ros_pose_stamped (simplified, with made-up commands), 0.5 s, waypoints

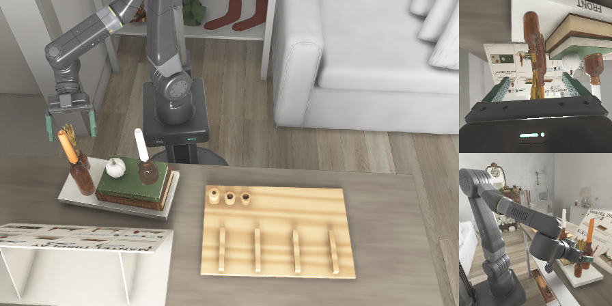R 380 -294 183, 87 4 -50, -4 100 -1, 110. Base. Camera 1216 51 1204, -57 9 -81, 12 99 2
pose: {position: {x: 0.3802, y: -0.2939, z: 0.1834}, orientation: {x: -0.021, y: 0.865, z: 0.008, w: 0.502}}
gripper: {position: 0.1095}
base: {forward: 0.0000, left: 0.0000, turn_left: 0.000}

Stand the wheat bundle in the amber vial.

pose: {position: {x: 0.3077, y: -0.3138, z: 0.2158}, orientation: {x: -0.020, y: 0.865, z: 0.008, w: 0.502}}
gripper: {position: 0.1100}
